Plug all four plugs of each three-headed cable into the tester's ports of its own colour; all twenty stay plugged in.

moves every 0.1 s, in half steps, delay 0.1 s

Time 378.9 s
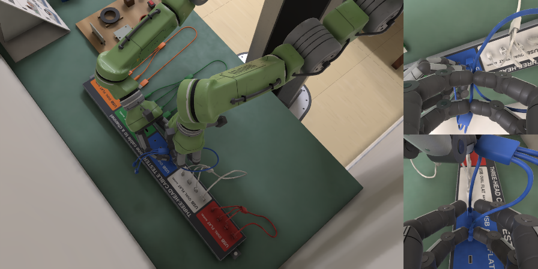C569 R493728327555552434423500436008t518488646i518512647m482509646r482491646e508676425 L501710323486599495532500405000t518508631i518495632m482493632r482507632e572664369

Rr500503501
Rm500497502r500504501
Rm500495500r500506500
Rm500492499r500507499
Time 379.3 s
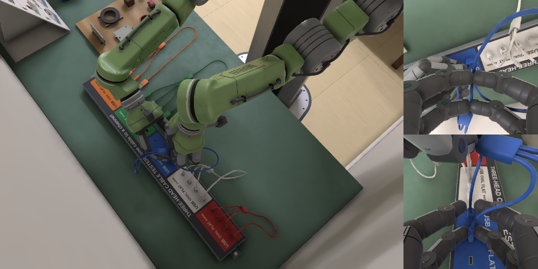C569 R493728327555552434423500436008t518488646i518512647m482511649r482491648e508676425 L501710323486599495532500405000t518508631i518495632m482493632r482507632e572664369

Rm500490496r500508497
hold
hold
Rm500497497r500501497
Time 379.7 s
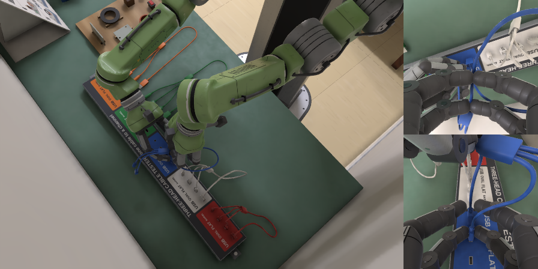C569 R493728327555552434423500436008t518488646i518512647m482510649r482491648e508676425 L501710323486599495532500405000t518508631i518495632m482493632r482507632e572664369

Rm500496495r500501496
Rm500497495r500501496
Rm500494494r500503495
Rm500493496r500506497
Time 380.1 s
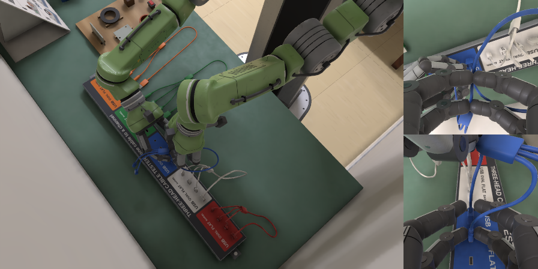C569 R493728327555552434423500436008t518488646i518512647m482510645r482490645e508676425 L501710323486599496532500405000t518508631i518495632m482493632r482507632e572664369

Rm500491498r500508499
hold
Rt500504500i500494500m500505502r500495502
hold
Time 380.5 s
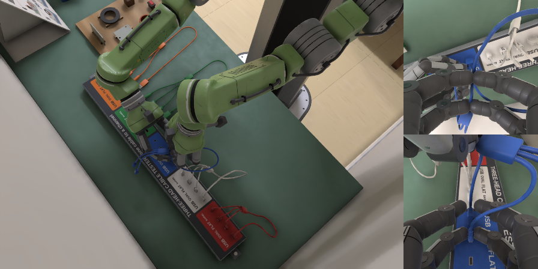C569 R493728327555552434423500436006t518489646i518511647m482510646r482490646e508676425 L501710323486599495532500405000t518508631i518495632m482493632r482507632e572664369

R504498501t500504500r500495500
Rt500504500i500496499
Rt500504498i500492496m500492497r500508497
Rt500518490i500472483m500471485r500530485
